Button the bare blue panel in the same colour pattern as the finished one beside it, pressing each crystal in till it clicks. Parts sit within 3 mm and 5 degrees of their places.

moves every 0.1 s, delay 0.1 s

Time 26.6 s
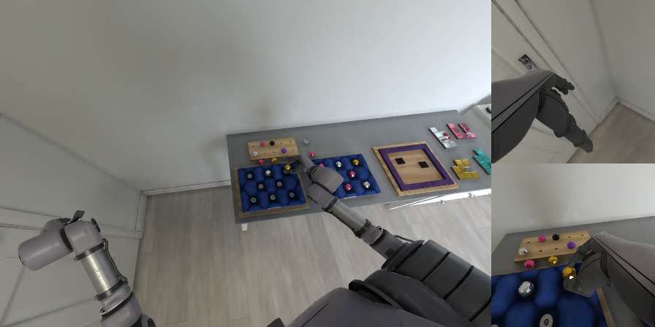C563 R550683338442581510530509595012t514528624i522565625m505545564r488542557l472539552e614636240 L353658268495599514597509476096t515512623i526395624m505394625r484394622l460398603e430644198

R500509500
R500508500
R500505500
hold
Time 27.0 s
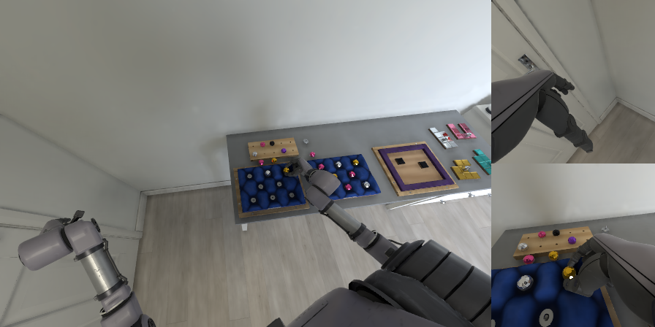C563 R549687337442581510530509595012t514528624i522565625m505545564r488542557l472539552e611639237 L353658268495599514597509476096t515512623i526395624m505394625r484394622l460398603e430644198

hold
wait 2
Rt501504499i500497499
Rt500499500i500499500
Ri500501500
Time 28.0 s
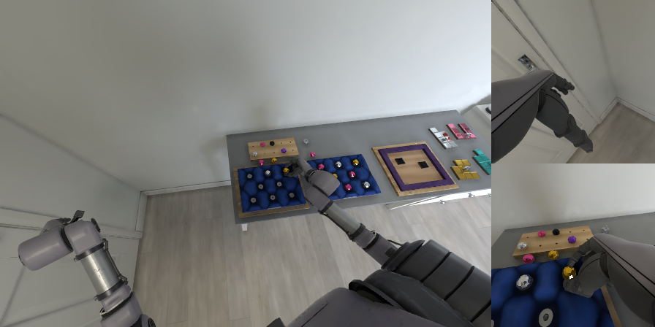C563 R549688337442581510530509595014t515527624i522567625m505545564r488542557l472539552e611639237 L353658268495599514597509476096t515512623i526395624m505394625r484394622l460398603e430644198

Rt500496500i500502500
Rt499496500i500501500
Rt499496500i500499500
R500495500501500499500t499492500i500502500m500500502r500500501l500500501
R500486501503500499500i500503500m500499505r500499505l500499504
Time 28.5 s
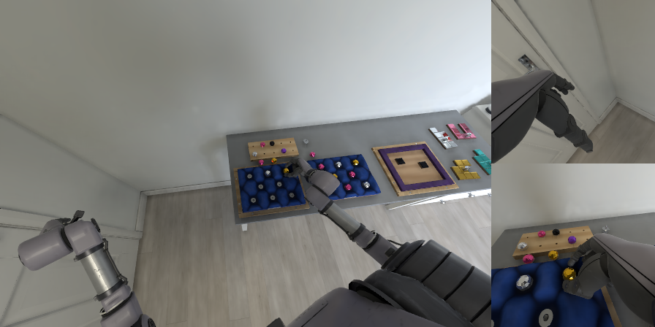C563 R549688337442581510530509595017t515525624i522569625m505545564r488542557l472539552e611639237 L353658268495599514597509476096t515512623i526395624m505394625r484394622l460398603e430644198

R502484505504500499500t500496500m500500506l500498505
R504489512505500499500t501501500i500502500m500500506r500499505l500499505
R504494515507500499500m500500505r500499504l500499504
R503499511507500499500
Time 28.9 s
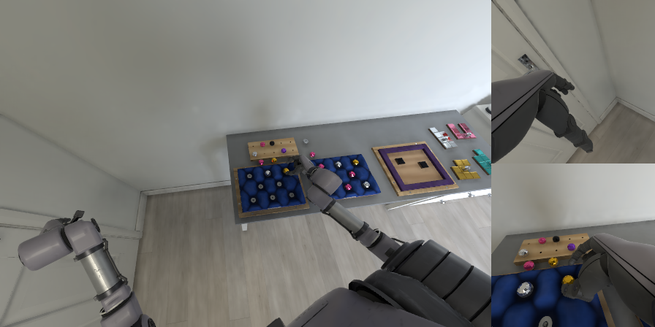C563 R550682340443581515530503595025t514518624i523572625m505544570r489541562l473538557e614637239 L353658268495599514597508476096t515512623i526395624m505394625r484394622l460398603e430644198

R501503505505500499500r500500502
R500506502m500500501
R500507501r500500501
R501508500
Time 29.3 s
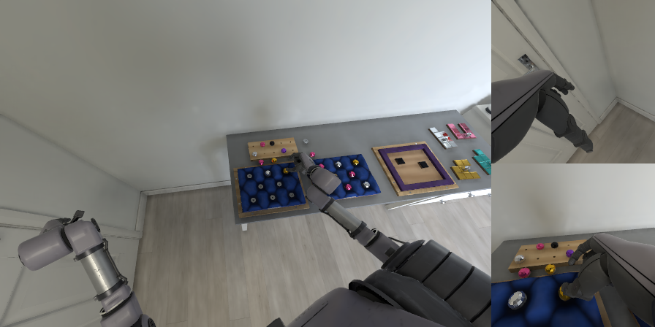C563 R551683343444581520530496595023t515520624i523572625m505544574r489540566l473537559e612638239 L353658268495599514597509476096t515512623i526395624m505394625r484394622l460398603e430644198

R502508499
R501507498
Rt495500501
Rt494500501
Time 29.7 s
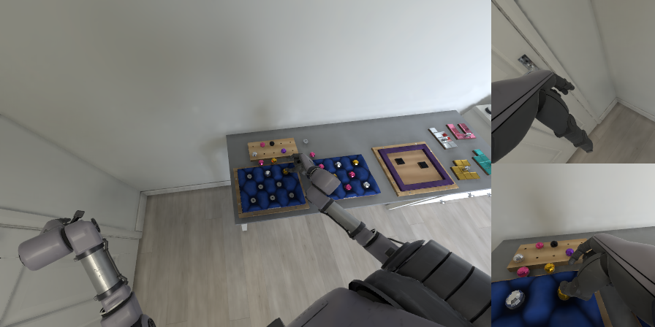C563 R551684343444580520529496596022t519521624i523572625m505544574r489540566l473537559e611638239 L353659268495599514597509476096t515512623i526395624m505394625r484394622l460398603e430644198

Rt493499501
R498501502500499499500t492499500
R494491507499498499500t492499500
R487487519499495498500t493499500
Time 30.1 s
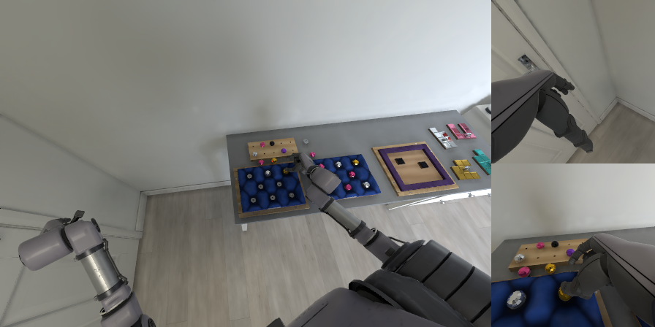C563 R550683345444581518528497596023t513520625i523572625m505544574r489540566l473537559e612638241 L353658268495599514597509476096t515512623i526395624m505394625r484394622l460398603e430644198

R478489533497489498500t500499500
R472494541495485498500t503500500
R471497542495484497500t504501500
R471503540496485497500
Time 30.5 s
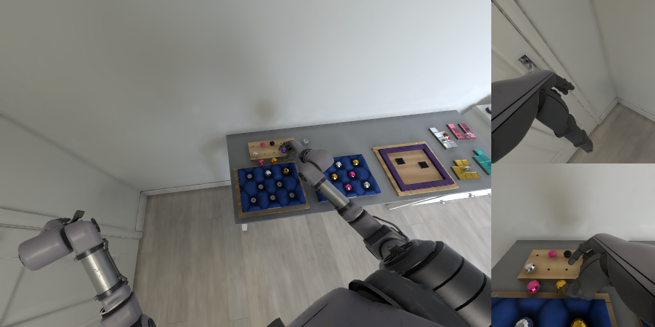C563 R539680360444583502508503600023t514520625i523572625m505544574r489540566l473537559e600642260 L353658268495599514597509476096t515512623i526395624m505394625r484394622l460398603e430644198

R471509540496486498500
R475512534497490499500
R482511525499494499500
R489509513500497499500
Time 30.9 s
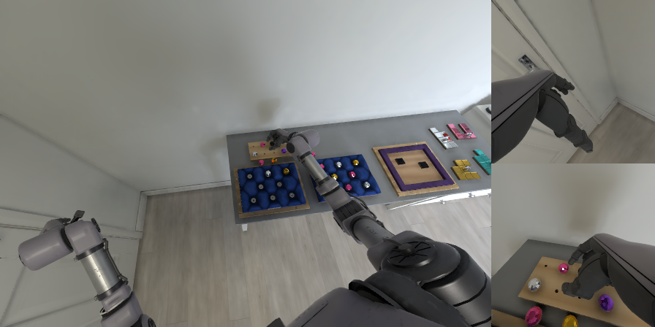C563 R529684374446583490493507599023t515520625i523572625m505544574r489540566l473537559e585643274 L353658269494599514597509476096t515512623i526395624m505394625r484394622l460398603e430644198

R495506507500499499500
R498503503
hold
hold
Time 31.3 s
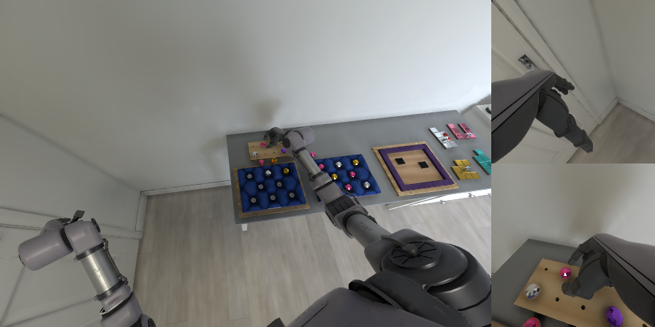C563 R527686376447584489491508599023t515520625i523572625m505544574r489540566l473537559e579643279 L353658268495599514597509476096t515512623i526395624m505394625r484394622l460398603e430644198

hold
hold
R495503504
R491506508
R491509507
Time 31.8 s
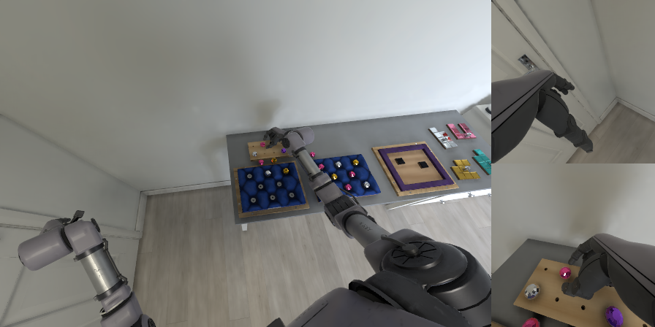C563 R526687378447584489491508599023t515520625i523572625m505544574r489540566l473537559e576642280 L353658268495599514597509476096t515512623i526395624m505394625r484394622l460398603e430644198

R495513504t500503500i500499500
R499511501t500506500i499496500
R500509500i499492500
R500505500t500505500
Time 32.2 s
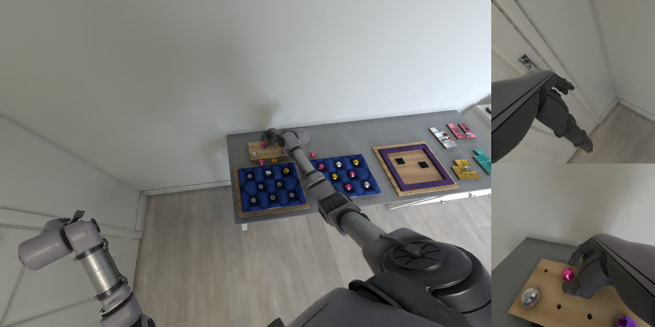C563 R524691379447584489491508599020t515523625i523571625m505544574r489540566l473537559e573642281 L353658268495599514597509476096t515512623i526395624m505394625r484394622l460398603e430644198

R499502500t500505500
Rt500502500i500499500
Rt500506498i499496498m500500499r500500499l500500499
Rt500508498i499494498m500500497r500500497l500500497
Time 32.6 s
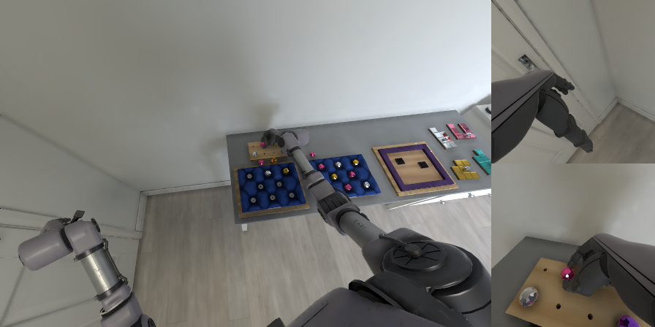C563 R524692379447584489491508599014t515526625i522566626m505544574r489540566l473537559e572642281 L353658268495599514597509476096t515512623i526395624m505394625r484394622l460398603e430644198

Rt500509498i499493498
R500499499m500500497r500500497
R500489499m500500497r500500497l500500498
R499477498t501507499i500495499m500500497l500500498
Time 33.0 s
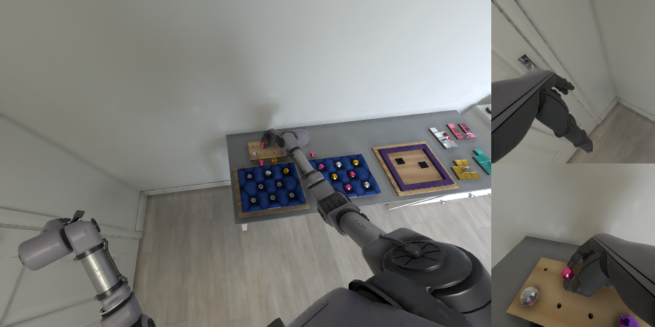C563 R524692379447584489491508599012t514527624i522565625m505544571r489540563l473537556e573642281 L353658268495599514597509476096t515512623i526395624m505394625r484394622l460398603e430644198

R496474487t502504499i500496499m500500497r500501497
R491477474l500501499
R486486463r500501499
R484493459t501505499i500495499
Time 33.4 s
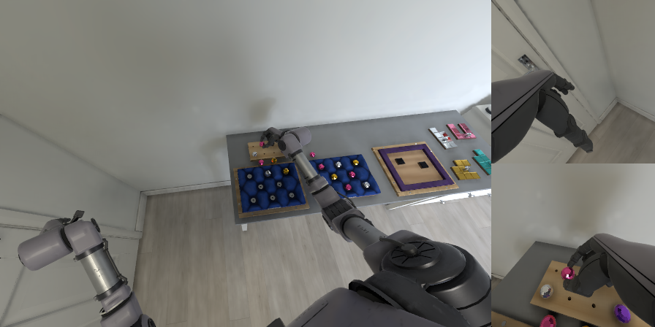C563 R520681369447584489491507599013t515527624i522565625m505544567r488541559l473538554e577646273 L353658268495599514597508476096t515512623i526395624m505394625r484394622l460398603e430644198

R484497457t501506499i500494499l500501500
R484499458t501507499m500500499l500501499
R484501458t501508498i499493498r500501499
R485501460i499492498m500500498r500501498l500501498
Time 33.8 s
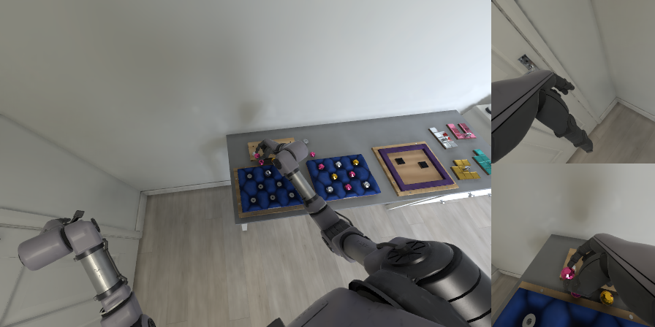C563 R514680352447584489492507599012t515527624i522565626m505544567r488541559l473539554e575650261 L353658268495599514597508476096t515512623i526395624m505394625r484394622l460398603e430644198

R488500469
R492500480t501506499i499494498
R496500489t501505499
R498500494i499495499m500500501r500500501l500499501
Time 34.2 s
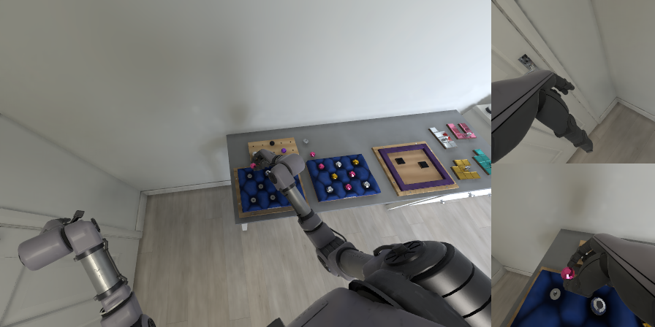C563 R509680340447584489491507599012t514527624i522564625m505544565r488542558l472540552e569653246 L353658268495599514597509476096t515512623i526395624m505394625r484394622l460398603e430644198

Ri500496499m500500502r500499502l500499502
hold
R500500500t502505499m500500502
hold
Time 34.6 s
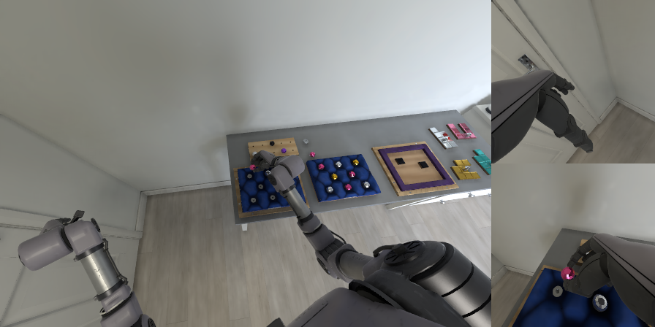C563 R509680339447584489491508599012t514527624i522565626m505544567r488541559l473539554e569654246 L353658268495599514597509476096t515512623i526395624m505394625r484394622l460398603e430644198

hold
R496503492500500501500
R492506484
R491509483500500501500
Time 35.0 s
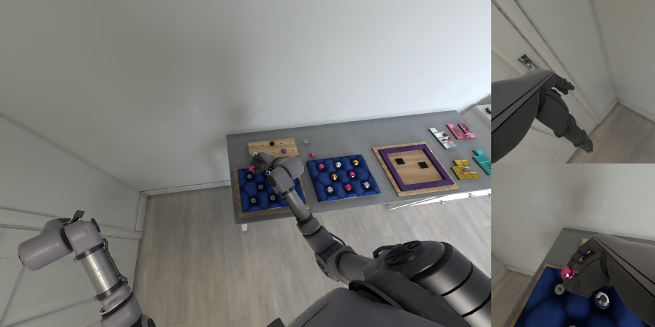C563 R508681336446584489491508599012t515527624i522565626m505544568r488541560l473539554e568654244 L353658269495599514597509476096t515512623i526395624m505394625r484394622l460398603e430644198

R493511488500500501500
R497510494500500501500
R499509498
R500508500
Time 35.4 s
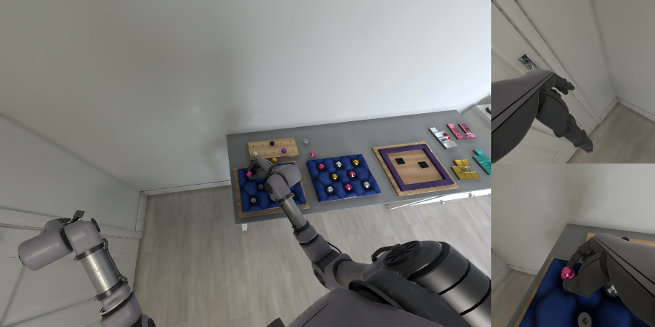C563 R505685332445583489491507599012t515527624i522565625m505544568r488541560l473539554e565654238 L353658268495599514597509476096t515512623i526395624m505394625r484394622l460398603e430644198

R500507500
R500504500
hold
hold
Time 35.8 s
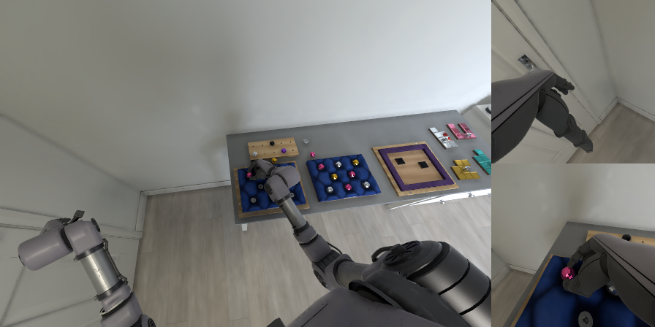C563 R505687332445583489491507599012t515527624i522565625m505544568r488541560l473539554e565654237 L353658268495599514597509476096t515512623i526395624m505394625r484394622l460398603e430644198

Rt500503499i500496499r500500501
Rt500501500i500499500r500500501
Rt500499500i500501500r500500499
Rr500500499
Rt500499500i500501500
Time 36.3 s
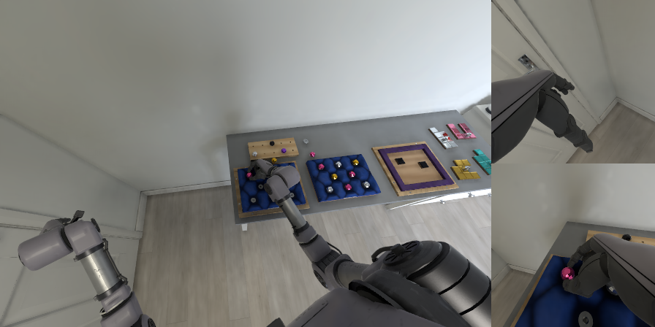C563 R505687332445583489491507599014t515526624i522566626m505544568r488541560l473539554e565654237 L353658268495599514597509476096t515512623i526395624m505394625r484394622l460398603e430644198

Rt500499500i500501500
Rt500497500i500503500
Rt500496500
hold
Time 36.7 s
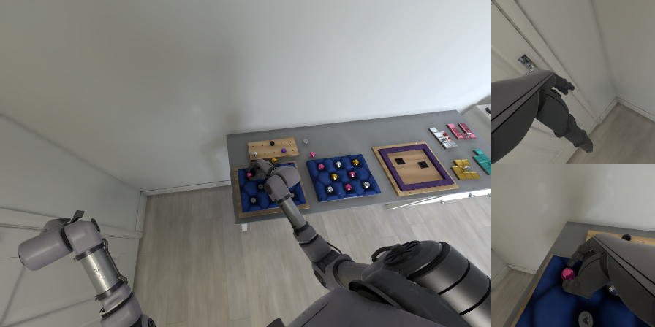C563 R505687332445583489491507599016t515525624i522568626m505544568r488541559l473539554e565654237 L353658268495599514597509476096t515512623i526395624m505394625r484394622l460398603e430644198

Rt500496500
R500499500t500496500i500501500
R500492501501500501500t500494500i500503500m500500502r500499503l500499502
R500485503503500502500t500494500m500500504r500499505l500499504
R499486509505500502500t500499500m500500505r500499505l500499504
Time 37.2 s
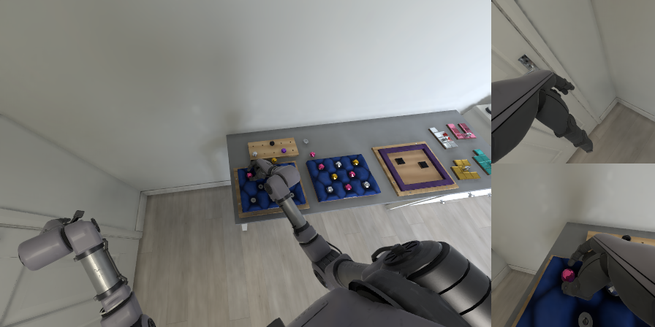C563 R505686332445583489491507599022t515520624i523570626m505544568r488541560l473539554e565654238 L353658268495599514597509476096t515512623i526395624m505394625r484394622l460398603e430644198

R498492514506500502500r500500504l500500503
R498497513505500503500t500502500m500500502
R499501508504500503500m500500501l500500501
R499504503503500502500m500500501
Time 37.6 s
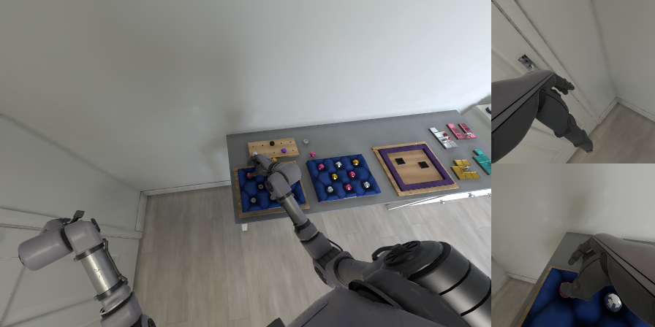C563 R505682337442581495491499600024t515519624i523572626m505544573r489540565l473538559e566654240 L353658268495599514597509476096t515512623i526395624m505394625r484394622l460398603e430644198

R499506501
R500508500
R501508500t499501500
R501508499
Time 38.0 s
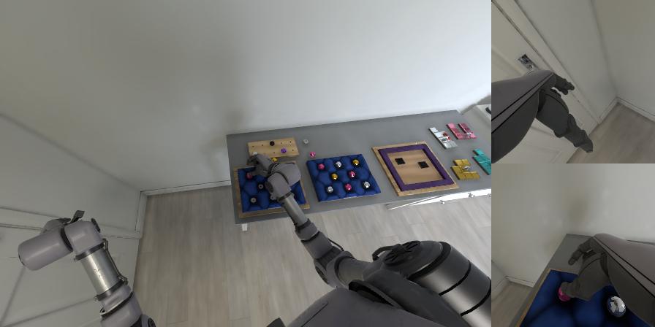C563 R504684339440580498491496600023t518520624i523572626m505544574r489540566l473538559e567654240 L353658268495599514597509476096t515512623i526395624m505394625r484394622l460398603e430644198

hold
Rt494500501
hold
R500504499t493500501
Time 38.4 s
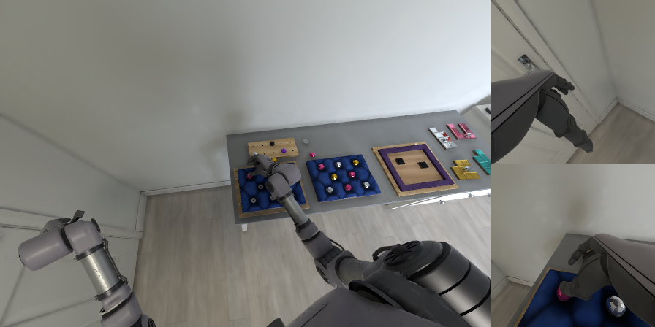C563 R505684339440580497491496600023t519520624i523572626m505544574r489540566l473538559e567654240 L353659268495599514597509476096t515512623i526395624m505394625r484394622l460398603e430644198

R501496503500501499500t492501500
R504487509499504499500
R508486521497509500500
R511492531495513500500t502500500
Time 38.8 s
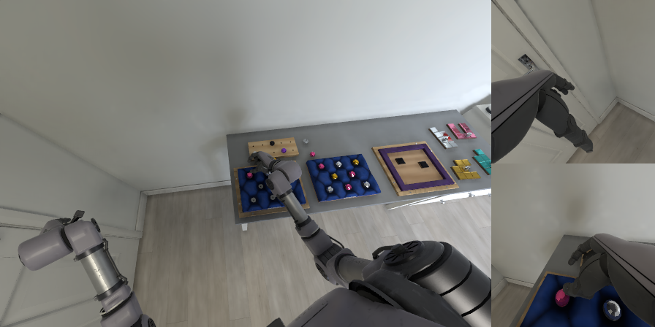C563 R506680343440580499498500600022t511521625i523572626m505544574r489540566l473538559e567654244 L353658268495599514597509476096t515512623i526395624m505394625r484394622l460398603e430644199

R512502535494514499500t503499500
R512509534494514499500t503499500
R510513527496510499500
R506513518499505499500
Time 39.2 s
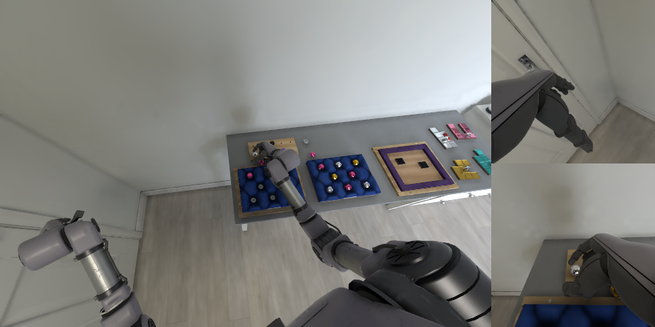C563 R511682356441581503515507599023t514520625i523572626m505544574r489540566l473538559e566653254 L353658268495599514597509476096t515512623i526395624m505394625r484394622l460398603e430644198

R504510510t501500500
R502505504500501500500
hold
hold
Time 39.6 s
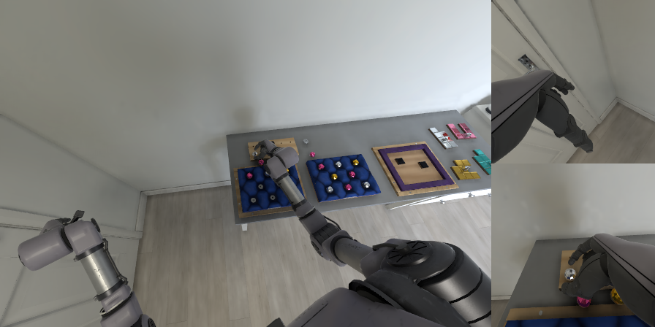C563 R513686360441581504518508598023t515520625i523572626m505544574r489540566l473538559e566652258 L353658268495599514597509476096t515512623i526395624m505394625r484394622l460398603e430644198

hold
R500504505
R500508509
R500510508500501500500
R500512503t500503500i500498500
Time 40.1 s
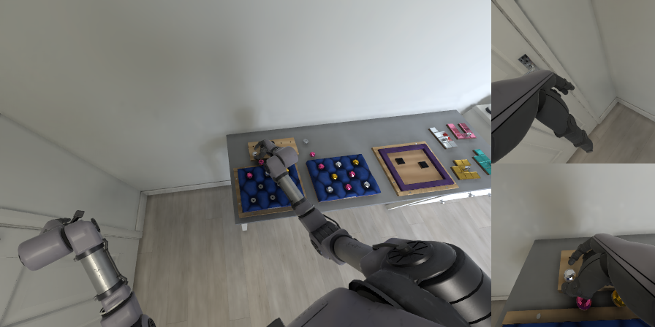C563 R512688363441581504518508598023t515520625i523572626m505544574r489540566l473538559e565652260 L353658268495599514597509476096t515512623i526395624m505394625r484394622l460398603e430644198

R500511500t500506500i500495500
R500509500t500506500
R500505501t500506500i500495500
R500502500t500505500i500495500
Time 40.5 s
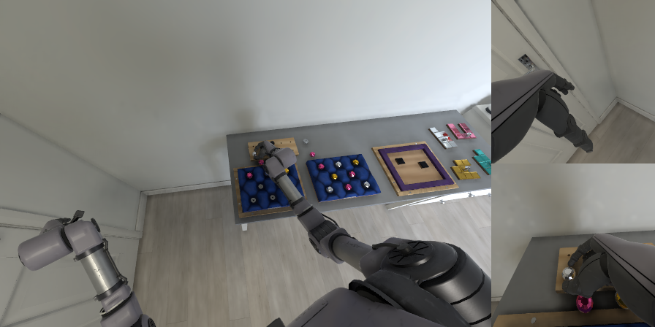C563 R512692363441581505519508598016t515525625i522568626m505544574r489540566l473538559e565652260 L353658268495599514597509476096t515512623i526395624m505394625r484394622l460398603e430644198

Rt500502499i500499499
Rt500507498i500495498m500500499r500500499l500500499
Rt500509498i500493498m500500497r500500497l500500497
hold
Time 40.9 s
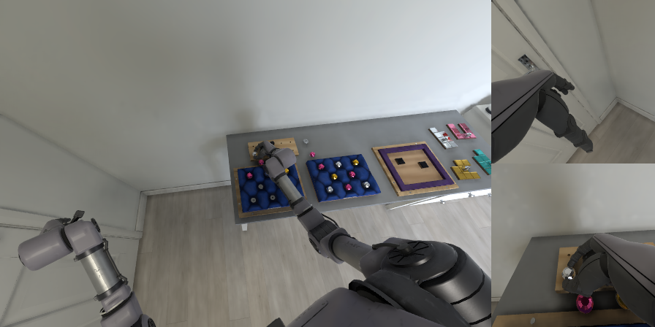C563 R512692363441581505519508598014t516526625i522566625m505544574r489540566l473538559e565652260 L353658268495599514597509476096t515512623i526395624m505394625r484394622l460398603e430644198

R500499500t499508498m500500497r500500497
R500489500m500500497r500500497l500500498
R500476498500499500500t500506499i500495499m500500497l500500498
R500469487500495500500t502504499i500496499m500500497r500501497
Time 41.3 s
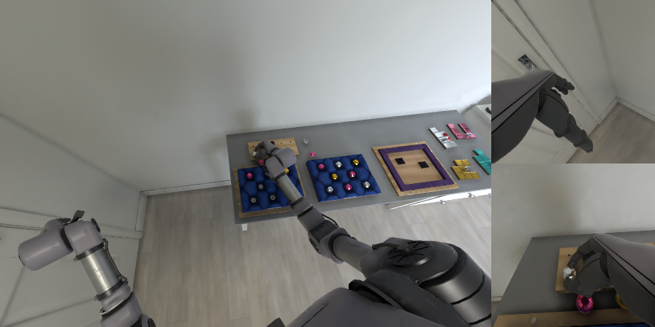C563 R512689363441581505519508598012t514528624i522565625m505544569r489540561l473538556e565652260 L353658268495599514597509476096t515512623i526395624m505394625r484394622l460398603e430644198

R500469474500490500500l500501499
R500478464500486500500r500501500
R500488460499483500500
R499495459499482500500t501505499i500495499
